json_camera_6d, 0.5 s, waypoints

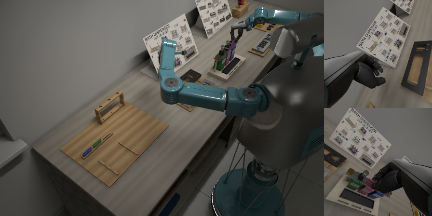R 440 -413 1640, -3 69 73, -66 -56 50, 0, tips 15 38 125, 25 53 126, 6 55 125. L 10 -231 1504, -1 70 72, 31 68 -66, 15, tips 15 -32 124, 24 -61 126, 6 -62 125. Base. Camera 1139, 1 -70 -72
{"right": {"position": [0.440, -0.413, 1.640], "rotation": [-0.747, 0.465, -0.475, -0.664, -0.558, 0.497], "gripper": 0.000, "thumb": [0.015, 0.038, 0.125], "index": [0.025, 0.053, 0.126], "middle": [0.006, 0.055, 0.125]}, "left": {"position": [0.010, -0.231, 1.504], "rotation": [0.951, -0.216, 0.223, 0.310, 0.683, -0.661], "gripper": 0.015, "thumb": [0.015, -0.032, 0.124], "index": [0.024, -0.061, 0.126], "middle": [0.006, -0.062, 0.125]}, "base": [0.000, 0.000, 0.000]}

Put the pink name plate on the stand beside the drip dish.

{"right": {"position": [0.506, -0.351, 1.705], "rotation": [-0.709, 0.450, -0.543, -0.701, -0.529, 0.478], "gripper": 0.000, "thumb": [0.017, 0.045, 0.123], "index": [0.023, 0.049, 0.125], "middle": [0.006, 0.052, 0.124]}, "left": {"position": [0.010, -0.232, 1.504], "rotation": [0.951, -0.215, 0.224, 0.310, 0.683, -0.661], "gripper": 0.015, "thumb": [0.015, -0.031, 0.124], "index": [0.024, -0.061, 0.126], "middle": [0.006, -0.062, 0.125]}, "base": [0.000, 0.000, 0.000]}
